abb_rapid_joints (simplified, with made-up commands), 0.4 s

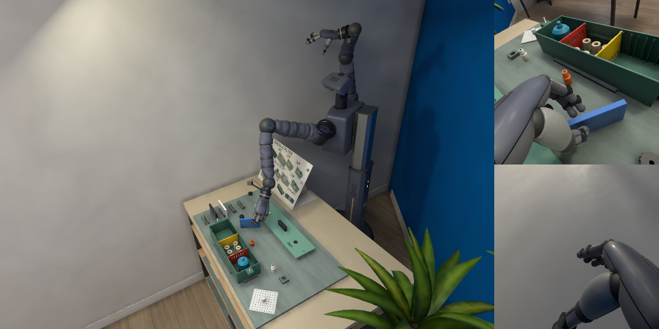R joints 163 12 -53 73 87 -104 36, 222 9 826, 68 7 -73, 59 54 60, 96, tips 15 -12 123, 21 106 124, 4 106 125, -13 107 122, -28 104 102. L joints 123 44 125 105 -1 -23 -99, 198 745 73, 35 24 -91, 57 -82 0, 20, tips 15 -29 124, 24 -65 125, 6 -65 125, -10 -40 66, -22 -40 59. Torso joints 695. Base. Camera -627 1666 1219, 56 -63 -53, -78 -62 -10
T_ROB_R: MoveAbsJ [162.8,12.3,-53.3,73.3,87.4,-103.9,35.8], v10, fine, tool0;
T_ROB_R: g_MoveTo 96.0;
T_ROB_R: Set_thumb [14.9,-12.1,123.1];
T_ROB_R: Set_index [21.1,105.6,124.2];
T_ROB_R: Set_middle [3.9,106.3,125.3];
T_ROB_R: Set_ring [-12.5,106.7,121.6];
T_ROB_R: Set_little [-28.1,104.4,102.2];
T_ROB_L: MoveAbsJ [122.6,43.8,125.1,104.7,-0.9,-23.5,-98.5], v10, fine, tool0;
T_ROB_L: g_MoveTo 20.3;
T_ROB_L: Set_thumb [14.7,-29.4,123.9];
T_ROB_L: Set_index [23.7,-64.8,125.1];
T_ROB_L: Set_middle [5.9,-64.6,124.9];
T_ROB_L: Set_ring [-9.8,-40.3,66.1];
T_ROB_L: Set_little [-21.8,-39.6,59.0];
Set_torso [694.7];
Set_base [0.0,0.0,0.0];

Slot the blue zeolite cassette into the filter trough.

T_ROB_L: MoveAbsJ [122.5,43.9,125.1,104.7,-0.9,-23.5,-98.5], v10, fine, tool0;
T_ROB_L: g_MoveTo 12.0;
T_ROB_L: Set_thumb [14.7,-33.4,123.9];
T_ROB_L: Set_index [23.7,-60.8,125.1];
T_ROB_L: Set_middle [5.9,-60.6,124.9];
T_ROB_L: Set_ring [-9.8,-40.3,65.9];
T_ROB_L: Set_little [-21.7,-39.6,59.1];
